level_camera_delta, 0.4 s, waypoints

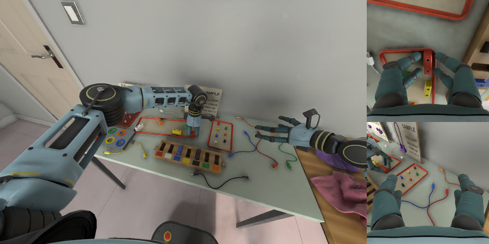R 351 362 332, -37 47 80, 91 0 41, 112, tips 19 -66 131, 19 66 131, -19 66 131, -19 -66 131. L 50 488 408, 0 100 0, -16 0 -99, 25, tips 19 21 131, 19 -20 131, -19 -20 131, -19 20 131. Base. Camera 515, 0 71 70, 100 0 0

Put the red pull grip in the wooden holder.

R499500500t500500500i500500500m500500500r500500500 L500500500500500500490t500494500i500505500m500504501r500496501 B500500500
